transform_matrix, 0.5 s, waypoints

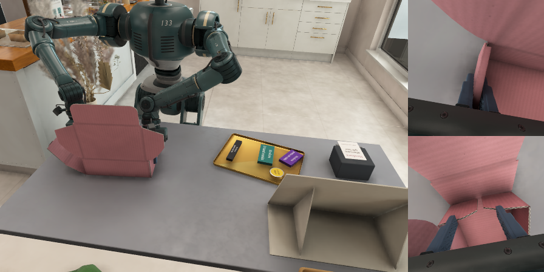R 498 -126 88, 0 9 -100, -99 -17 -2, 69. L 468 112 43, 39 13 -91, 20 -98 -5, 10. Base. Camera 1240 472 720, -81 -18 -56, -23 97 3
right matrix: 0.170 -0.985 0.002 0.498 -0.982 -0.170 0.085 -0.126 -0.084 -0.016 -0.996 0.088; gripper: 0.069
left matrix: 0.899 0.201 0.390 0.468 0.163 -0.978 0.129 0.112 0.408 -0.052 -0.912 0.043; gripper: 0.010
base: 0.000 0.000 0.000

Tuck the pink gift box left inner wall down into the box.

right matrix: 0.170 -0.985 -0.005 0.497 -0.982 -0.170 0.083 -0.127 -0.083 -0.009 -0.997 0.083
left matrix: 0.902 0.194 0.387 0.470 0.165 -0.980 0.107 0.114 0.400 -0.033 -0.916 0.027; gripper: 0.007
